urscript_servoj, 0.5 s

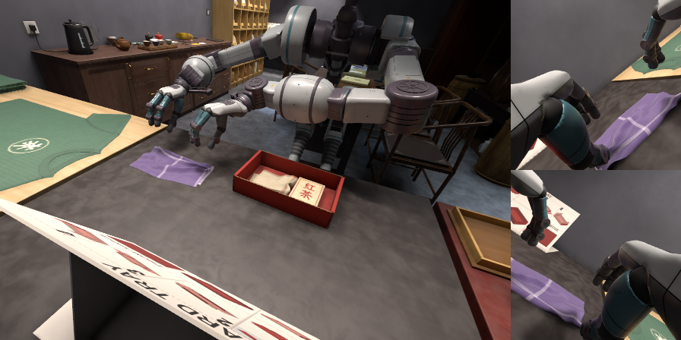R joints 4 66 18 121 25 -25 43, 673 -480 911, 59 5 -80, 80 7 60, 64, tips 21 16 153, 30 101 155, 6 100 155. L joints 109 8 -99 105 8 -76 91, 702 -294 909, 48 -18 -86, -80 33 -51, 49, tips 21 -24 154, 29 -93 155, 6 -93 155. Torso joints 396. Base. Camera 1273 85 1271, -78 -27 -56, -38 92 10
servoj([0.0697, 1.1489, 0.3102, 2.1194, 0.4435, -0.4423, 0.7422]) # right
rq_move(118) # right
set_thumb([0.021, 0.016, 0.153]) # right
set_index([0.030, 0.101, 0.155]) # right
set_middle([0.006, 0.100, 0.155]) # right
servoj([1.9103, 0.1355, -1.7217, 1.8405, 0.1463, -1.3244, 1.5840]) # left
rq_move(151) # left
set_thumb([0.021, -0.024, 0.154]) # left
set_index([0.029, -0.093, 0.155]) # left
set_middle([0.006, -0.093, 0.155]) # left
set_torso([0.396])
set_base([0.000, 0.000, 0.0000])

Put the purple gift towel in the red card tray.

servoj([-0.1550, 1.2463, 0.5676, 2.1457, 0.6618, -0.4964, 0.6811]) # right
rq_move(31) # right
set_thumb([0.021, -0.006, 0.153]) # right
set_index([0.030, 0.121, 0.155]) # right
set_middle([0.006, 0.122, 0.155]) # right
servoj([2.0141, 0.1676, -1.7142, 1.7488, 0.4828, -0.9638, 1.3054]) # left
rq_move(150) # left
set_thumb([0.022, -0.024, 0.154]) # left
set_index([0.029, -0.092, 0.155]) # left
set_middle([0.006, -0.092, 0.155]) # left
set_base([0.000, 0.000, 0.0001])
